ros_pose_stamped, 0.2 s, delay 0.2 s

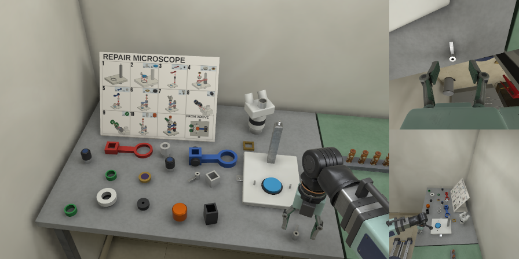R 262 -412 51, 5 18 -98, -96 28 0, 65. Base. Camera 486 142 891, 9 -73 -67, -99 -12 1
pose: {position: {x: 0.2620, y: -0.4120, z: 0.0513}, orientation: {x: -0.596, y: 0.797, z: 0.059, w: 0.076}}
gripper: {position: 0.0650}
base: {forward: 0.0000, left: 0.0000, turn_left: 0.000}

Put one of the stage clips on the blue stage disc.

pose: {position: {x: 0.2640, y: -0.4167, z: 0.0264}, orientation: {x: -0.611, y: 0.785, z: 0.062, w: 0.079}}
gripper: {position: 0.0361}
